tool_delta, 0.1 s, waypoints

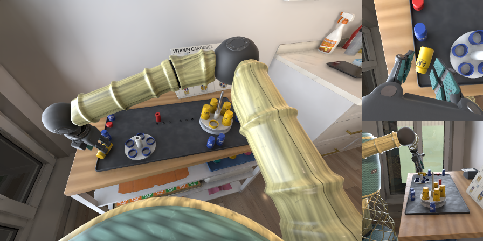R -342 495 343, -9 96 28, 97 14 -17, 50. Camera 1373, 0 71 70, 100 0 0

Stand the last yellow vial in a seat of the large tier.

R498501511500500500500
